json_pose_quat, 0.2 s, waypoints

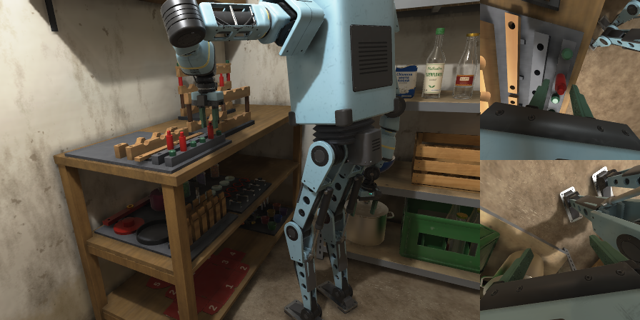R -27 -262 432, 5 13 -99, 31 94 14, 110. L 238 398 935, 0 0 -100, -91 -41 0, 41. Base. Camera -734 999 1172, 76 -57 -32, -61 -79 -4
{"right": {"position": [-0.027, -0.262, 0.432], "rotation": [0.017, 0.156, 0.985, 0.071], "gripper": 0.110}, "left": {"position": [0.238, 0.398, 0.935], "rotation": [0.002, 0.840, -0.542, 0.000], "gripper": 0.041}, "base": [0.000, 0.000, 0.000]}

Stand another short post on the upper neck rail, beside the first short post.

{"right": {"position": [-0.026, -0.262, 0.432]}, "left": {"position": [0.238, 0.398, 0.917], "rotation": [0.002, 0.840, -0.543, 0.001]}}
